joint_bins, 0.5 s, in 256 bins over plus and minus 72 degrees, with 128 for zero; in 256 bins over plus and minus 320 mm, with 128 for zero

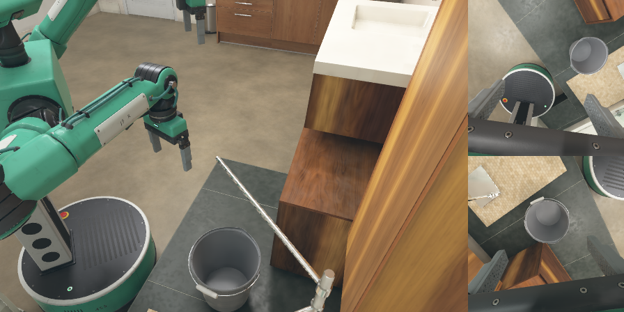R joints 15 110 4 126 114 -95 12, 371 -440 841, 2 -5 -100, -39 92 -6, 110. L joints 135 -5 -110 57 -40 98 -124, 569 -99 1012, 0 0 -100, 0 -100 0, 110. Torso joints 484. Camera 251 -1063 1374, 33 68 -65, 90 -43 1

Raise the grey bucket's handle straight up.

154 130 58 140 91 168 71 227 128 128 128 128 128 128 128 255 129
